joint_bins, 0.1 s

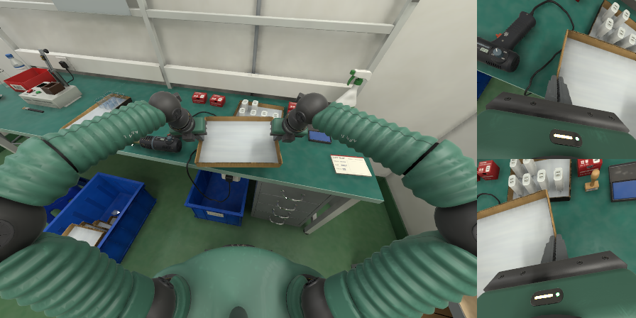R joints 64 31 92 100 133 -55 40, 568 -148 884, 51 6 -86, 0 -100 -8, 3. L joints 63 27 86 99 141 -52 34, 569 161 880, 49 -9 -87, 0 -99 11, 3. Torso joints 354. Base. Head 0 52. Camera 108 11 1335, 61 -1 -79, 0 -100 1

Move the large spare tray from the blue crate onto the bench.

126 128 127 128 128 128 129 0 129 129 128 128 128 128 127 0 128 132 115 118 128 128
